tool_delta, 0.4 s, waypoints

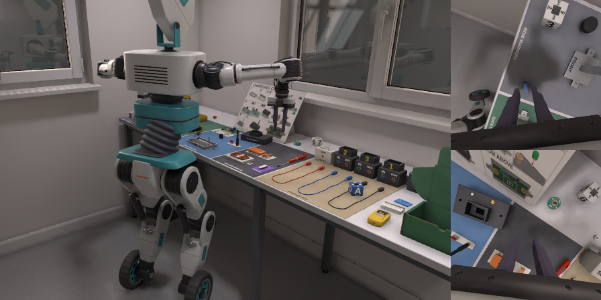R 282 511 1828, -1 100 0, 90 1 -43, 32. L -478 559 2273, 0 100 0, 36 0 93, 28. Base. Camera 614, 1 32 95, 100 -2 0

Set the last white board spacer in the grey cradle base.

R513646502499500515500 L500500500500500500500 B500500500
